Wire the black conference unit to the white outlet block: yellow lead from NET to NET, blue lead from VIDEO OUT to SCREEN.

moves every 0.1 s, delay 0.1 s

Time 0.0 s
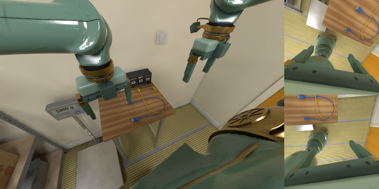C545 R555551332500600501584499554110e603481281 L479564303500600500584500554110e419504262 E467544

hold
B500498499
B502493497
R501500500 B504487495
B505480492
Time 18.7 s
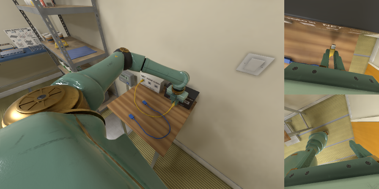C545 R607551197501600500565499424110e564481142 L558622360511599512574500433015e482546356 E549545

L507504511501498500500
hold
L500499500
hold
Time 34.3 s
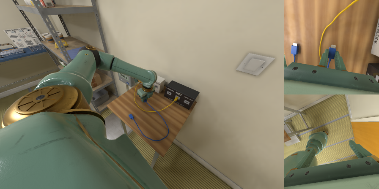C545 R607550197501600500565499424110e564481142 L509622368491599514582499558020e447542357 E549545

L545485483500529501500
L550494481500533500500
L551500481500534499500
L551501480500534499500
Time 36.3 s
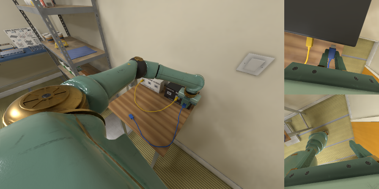C545 R607550197501600500565499424110e564481142 L575623355511599513575500434020e498553349 E549545

L505499506
L505500506
L506500508
L508500510
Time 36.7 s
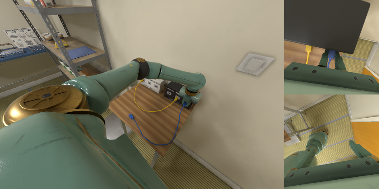C545 R607550197501600500565499424110e564481142 L577623357511599513575500434020e500553348 E549545

L507500510
L504500506
L501500503e498496502
L499500500
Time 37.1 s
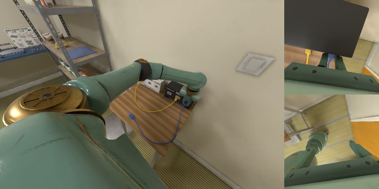C545 R607550197501600500565499424110e564481142 L578623358511599512575500434020e501553348 E549545

L498500499
hold
hold
L499500499500500500514
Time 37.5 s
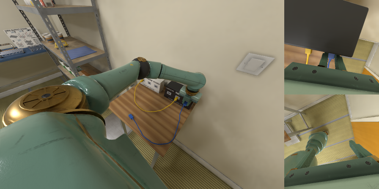C545 R607550197501600500565499424110e564481142 L577623358512598513575500434020e500552348 E549545

hold
hold
hold
L499498500500500500505
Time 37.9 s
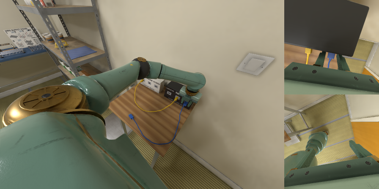C545 R607550197501600500565499424110e564481142 L577623358512598513575500434034e500552348 E549545

L497488497
L492478494500498500500
L477474491500493500500
L462478489500488500500
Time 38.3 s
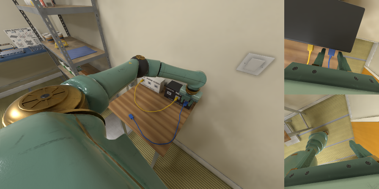C545 R607550197501600500565499424110e564481142 L575617356512598514576500435039e495548351 E549545

L449487490500483500500
L442496490499480500500
L440500490499479501500
L439501490499478501500
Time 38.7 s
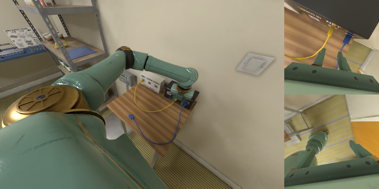C545 R607550197501600500565500424110e564481142 L554613352509598516590499456039e476543357 E549545

L438501490499477501500
L438501490499478501500
L439501489499478501500
L438501489499478501500
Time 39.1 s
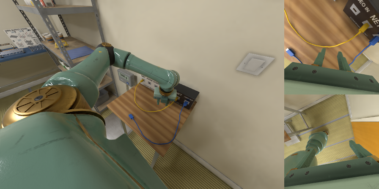C545 R607550197501600500565500424110e564481142 L529614348503598518599499486039e456541358 E549545

L438501490499478501500
L438502490499478501500
L439503490500477501500
L441507490500478501500
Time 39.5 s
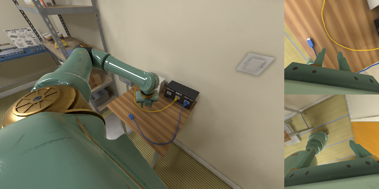C545 R607550197501600500565500424110e564481142 L503614344498599517599499517039e434542352 E549545

L453520491499483501500
L467531494499488501500
L482534497
L493528499500498501500
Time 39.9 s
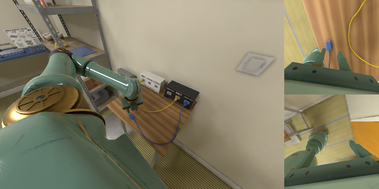C545 R607550197501600500565500424110e564481142 L486624342494599515592500539039e423544347 E549545

L498516499
hold
hold
hold
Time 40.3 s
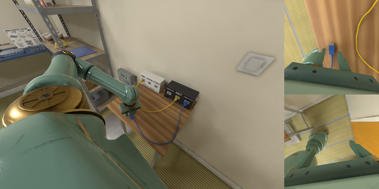C545 R607550197501600500565499424110e564481142 L485630341493599515592500539039e424545348 E549545

hold
hold
L501507501
L501515501
L501518501e509503505
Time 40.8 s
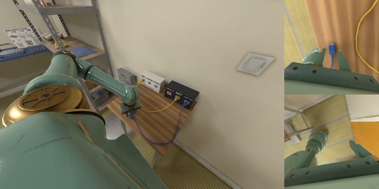C545 R607550197501600500565499424110e564481142 L486631342493599515592500539039e426546349 E549545

L500515500e508502504
L500509500e505500503
L499505499500500500461
L500501500
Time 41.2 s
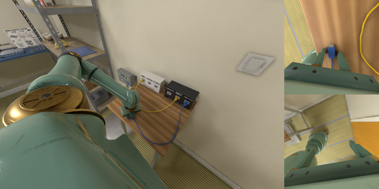C545 R607550197501600500565499424110e564481142 L486637342493599516592501539039e428547350 E549545

hold
hold
L500498500
L500488500
L500476500
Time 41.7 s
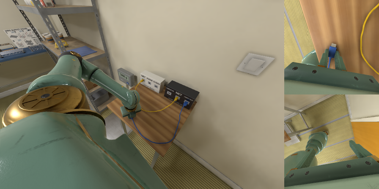C545 R607550197501600500565499424110e564481142 L486637342493599516592501539020e427546349 E549545

L502464502501502500500
L506457508501505500500
L515462521500514500500
L524474535500523501500
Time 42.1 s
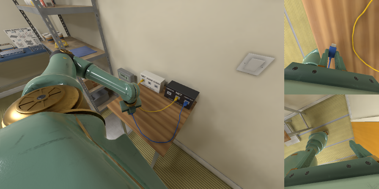C545 R607550197501600500565499424110e564481142 L487621344495598517594499534020e423543347 E549545

L531488546500531501500
L535497550500534500500
L537501551500535499500
L536501551501535499500e528498512
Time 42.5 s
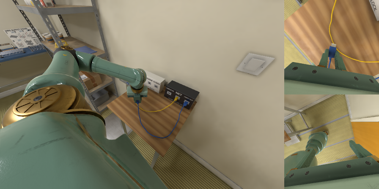C545 R607550197501600500565499424110e564481142 L501617363501599516599501490020e431542351 E549545

L535502551501535499500e532497512
L535503549501533499500
L532507545501526500500
L529510539501519500500
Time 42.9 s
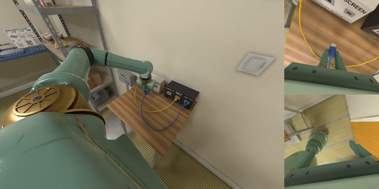C545 R607550197501600500565499424110e564481142 L516618383509599514583500445020e446542356 E549545

L524512530501510499500
L518512523501505499500
L510508513
hold
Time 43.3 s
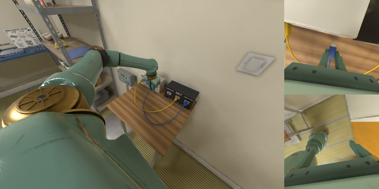C545 R607550197501600500565499424110e564481142 L525623395512599513575500434020e456545358 E549545

hold
hold
hold
L502500504
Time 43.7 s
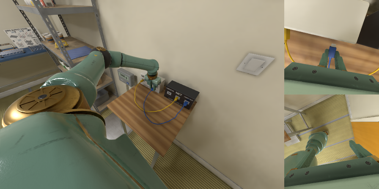C545 R607550197501600500565499424110e564481142 L525623395512598513575500434020e457545358 E549545

L505500507499499500500
L506499507
L505499506
L505499506
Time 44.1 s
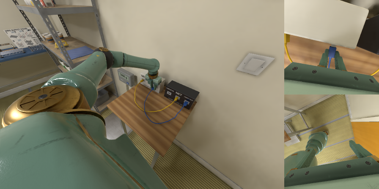C545 R607550197501600500565499424110e564481142 L527623398512599512576499435020e460546358 E549545

L505500506
L507500507
L508500509
L507500509
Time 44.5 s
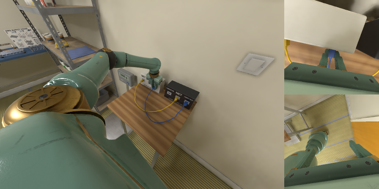C545 R607550197501600500565499424110e564481142 L529623400511599511575499434020e464547358 E549545

L504500506
L501500502
L499500499
L498500498
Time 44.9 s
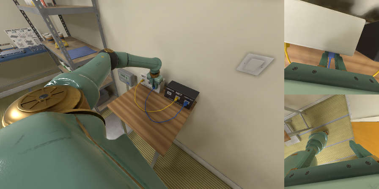C545 R607550197501600500565499424110e564481142 L529623400511599512575499434020e463547358 E549545

hold
hold
L499500498500500500514
hold
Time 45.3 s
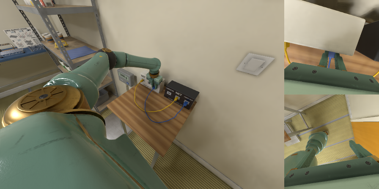C545 R607550197501600500565499424110e564481142 L529623400512598513576499435020e462547358 E549545

hold
hold
L500497500
L497488498
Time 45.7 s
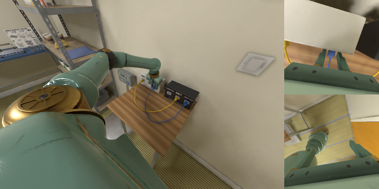C545 R607550197501600500565499424110e564481142 L529623399512598513576499435034e462547358 E549545

L494477494500500500506
L489466487
L485460481500500500517
L479460475e465479495
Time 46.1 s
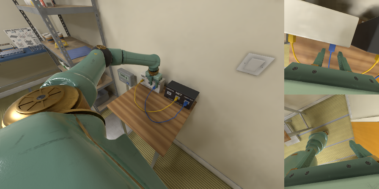C545 R607550197501600500565499424110e564481142 L526613396512598513576499435052e453541357 E549545

L475462471499500500517e464483493
L474464470
L476467472
L481474477
